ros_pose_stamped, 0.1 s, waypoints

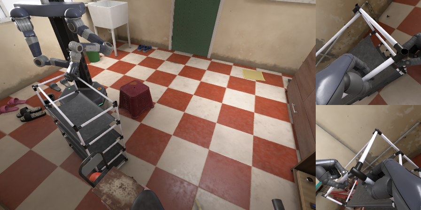R 388 195 693, 66 75 -2, 75 -66 -1, 0, tips 15 46 122, 24 50 125, 5 45 121, -10 43 56, -22 41 51. L 445 262 731, -18 17 -97, -72 65 25, 0, tips 12 -43 122, 23 -51 124, 6 -52 123, -10 -43 55, -22 -42 51. Base. Camera 1497 850 1392, -74 2 -67, 2 100 1
right_pose: {position: {x: 0.3878, y: 0.1946, z: 0.6927}, orientation: {x: -0.653, y: -0.293, z: -0.636, w: 0.290}}
right_gripper: {position: 0.0000}
right_thumb: {thumb_x: 0.0155, thumb_y: 0.0463, thumb_z: 0.1217}
right_index: {index_x: 0.0240, index_y: 0.0502, index_z: 0.1252}
right_middle: {middle_x: 0.0048, middle_y: 0.0446, middle_z: 0.1209}
right_ring: {ring_x: -0.0100, ring_y: 0.0429, ring_z: 0.0559}
right_little: {little_x: -0.0216, little_y: 0.0414, little_z: 0.0512}
left_pose: {position: {x: 0.4454, y: 0.2622, z: 0.7308}, orientation: {x: 0.402, y: -0.907, z: -0.114, w: 0.050}}
left_gripper: {position: 0.0000}
left_thumb: {thumb_x: 0.0125, thumb_y: -0.0430, thumb_z: 0.1218}
left_index: {index_x: 0.0228, index_y: -0.0505, index_z: 0.1237}
left_middle: {middle_x: 0.0064, middle_y: -0.0523, middle_z: 0.1234}
left_ring: {ring_x: -0.0102, ring_y: -0.0432, ring_z: 0.0555}
left_little: {little_x: -0.0219, little_y: -0.0419, little_z: 0.0507}
base: {forward: 0.0000, left: 0.0000, turn_left: 0.000}

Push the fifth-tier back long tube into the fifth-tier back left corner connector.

right_pose: {position: {x: 0.3872, y: 0.1949, z: 0.6923}, orientation: {x: -0.650, y: -0.297, z: -0.637, w: 0.290}}
right_thumb: {thumb_x: 0.0194, thumb_y: 0.0742, thumb_z: 0.1057}
right_index: {index_x: 0.0178, index_y: 0.0305, index_z: 0.1153}
right_middle: {middle_x: 0.0051, middle_y: 0.0365, middle_z: 0.1154}
right_ring: {ring_x: -0.0101, ring_y: 0.0432, ring_z: 0.0558}
right_little: {little_x: -0.0212, little_y: 0.0414, little_z: 0.0511}
left_pose: {position: {x: 0.4455, y: 0.2617, z: 0.7308}, orientation: {x: 0.400, y: -0.908, z: -0.117, w: 0.051}}
left_thumb: {thumb_x: 0.0165, thumb_y: -0.0480, thumb_z: 0.1198}
left_index: {index_x: 0.0228, index_y: -0.0495, index_z: 0.1237}
left_middle: {middle_x: 0.0054, middle_y: -0.0493, middle_z: 0.1224}
left_ring: {ring_x: -0.0105, ring_y: -0.0428, ring_z: 0.0556}
left_little: {little_x: -0.0215, little_y: -0.0419, little_z: 0.0507}
base: {forward: 0.0004, left: 0.0001, turn_left: 0.000}
